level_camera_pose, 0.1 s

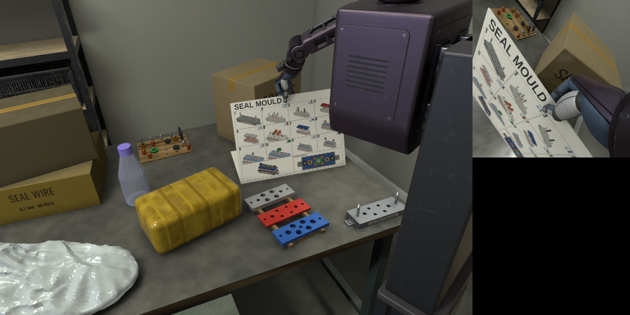R 145 467 1152, 11 98 -19, -47 21 86, 0, tips 15 36 103, 17 45 106, 2 42 104, -11 39 102, -23 41 92. Base. Camera 741, -4 52 85, 100 7 0
R536617538511598481453521586000t500500500i500500500m500500500r500500500l500500500 B500500500

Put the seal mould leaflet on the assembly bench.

R538614533506599488453513587000t504538471i498473483m502489494r503494497
